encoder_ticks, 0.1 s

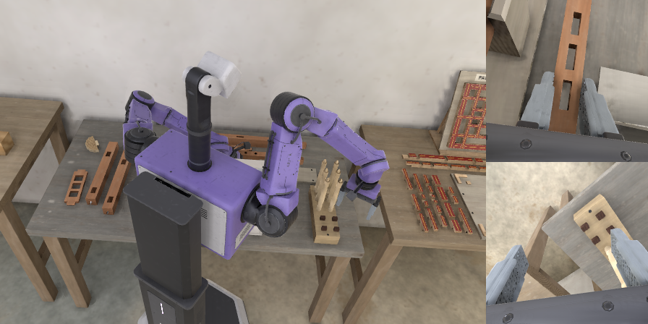R joints 160 -15 -40 127 47 -60 -41, 352 -414 278, 0 0 -100, 0 100 0, 94. L joints 80 48 68 116 47 34 17, 454 40 70, 29 -57 -77, -86 -52 6, 31. Torso joints 721. Base. Camera -594 -471 1276, 64 33 -69, 52 -85 7
3872,1881,1594,3489,2581,1368,1587,94,2960,2593,2824,3368,2587,2430,2242,31,721,0,0,2048

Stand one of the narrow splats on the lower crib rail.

3875,1879,1593,3489,2581,1365,1589,94,3096,2655,2850,3441,2812,2595,2183,21,720,0,0,2048
